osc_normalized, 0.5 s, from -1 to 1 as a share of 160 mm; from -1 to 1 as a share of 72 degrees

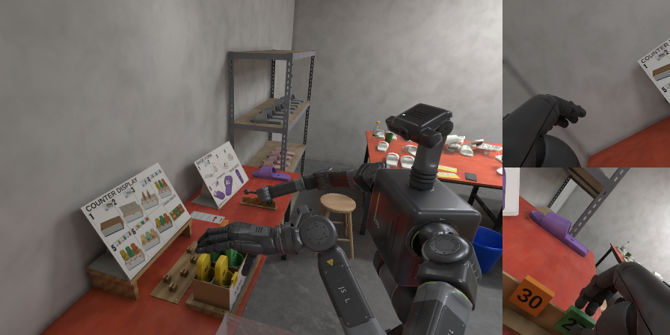R 414 -664 57, -12 -44 -89, -23 -86 45, 18, tips 15 30 124, 24 63 126, 6 63 125, -10 40 66, -22 39 60. L 531 254 426, 57 -6 -82, -82 9 -57, 96, tips 15 12 123, 21 -106 124, 4 -106 125, -13 -107 122, -28 -104 102. Base. Camera 449 760 867, 5 -92 -40, -100 -6 2

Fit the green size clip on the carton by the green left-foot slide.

[0.001, 0.003, -0.017, 0.000, 0.000, 0.000, 0.76, 0.004, 0.033, 0.000, 0.000, -0.035, 0.000, 0.000, -0.027, 0.000, 0.000, 0.000, 0.000, 0.000, 0.000, 0.000, 0.000, 0.000, 0.000, 0.000, 0.000, 0.000, -1.00, 0.000, 0.000, 0.000, 0.000, 0.000, 0.000, 0.000, 0.000, 0.000, 0.000, 0.000, 0.000, 0.000, 0.000, 0.000, 0.000, 0.000, 0.000]
